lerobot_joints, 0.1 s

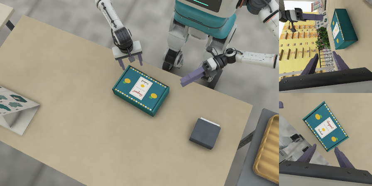R joints 91 42 -86 97 93 -90 14, 482 -181 965, 1 7 -100, 67 -74 -5, 80. L joints 68 62 -114 136 -47 -49 24, 453 90 974, 82 -55 -15, -16 1 -99, 62. Torso joints 370. Base. Camera 974 246 2275, -27 -23 -94, -48 87 -7
{"right_j1.pos": 91.3, "right_j2.pos": 42.1, "right_j3.pos": -86.5, "right_j4.pos": 97.5, "right_j5.pos": 93.4, "right_j6.pos": -90.5, "right_j7.pos": 13.8, "right_grip.pos": 62, "left_j1.pos": 68.3, "left_j2.pos": 62.3, "left_j3.pos": -114.0, "left_j4.pos": 136.4, "left_j5.pos": -46.6, "left_j6.pos": -49.5, "left_j7.pos": 23.8, "left_grip.pos": 48, "t1.pos": 369.8, "forward.pos": 0.0, "left.pos": 0.0, "turn_left.pos": 0.0}

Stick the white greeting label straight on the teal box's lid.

{"right_j1.pos": 93.2, "right_j2.pos": 47.8, "right_j3.pos": -84.5, "right_j4.pos": 99.2, "right_j5.pos": 95.6, "right_j6.pos": -94.0, "right_j7.pos": 10.2, "right_grip.pos": 62, "left_j1.pos": 68.2, "left_j2.pos": 62.3, "left_j3.pos": -114.0, "left_j4.pos": 136.3, "left_j5.pos": -46.7, "left_j6.pos": -49.5, "left_j7.pos": 23.9, "left_grip.pos": 48, "t1.pos": 369.9, "forward.pos": 0.2, "left.pos": 0.0, "turn_left.pos": 0.0}
